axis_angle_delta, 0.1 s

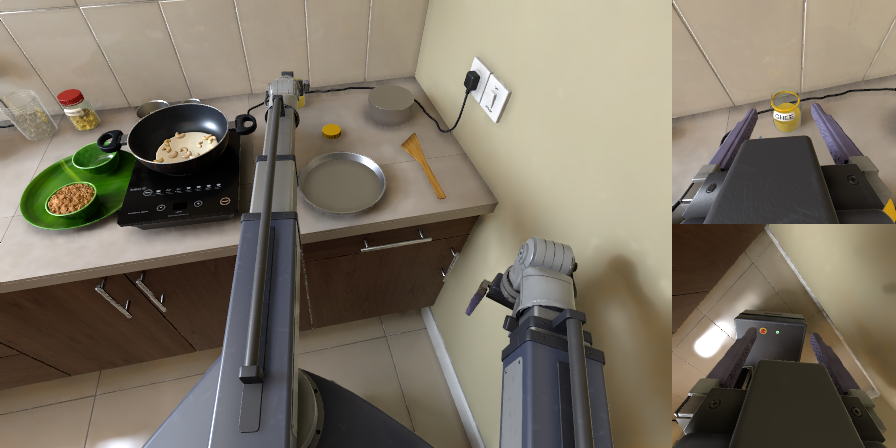R 447 -68 811, 0 0 -100, 0 -100 0, 80. L 768 698 952, 74 54 -41, 59 -81 0, 80. Camera 23 43 1504, 52 34 -78, 55 -83 0

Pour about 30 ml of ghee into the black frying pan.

right position: 0.0 0.0 0.0
left position: 2.1 1.4 -2.5; rotation: -0.61 0.79 0.00 7.1
